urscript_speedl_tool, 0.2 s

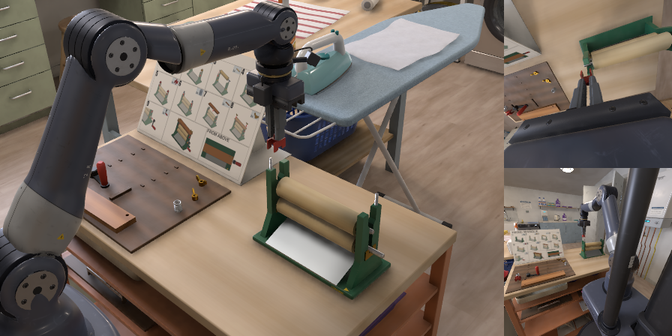R 24 607 1061, 0 100 0, 71 0 -71, 9. Base. Camera 860, -2 55 84, 100 4 0

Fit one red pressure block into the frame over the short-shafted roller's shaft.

speedl(in_tool([0.002, 0.006, 0.011, 0.01, 0.00, -0.02]), a=5)
rq_move(254)
set_base([0.000, 0.000, 0.00])
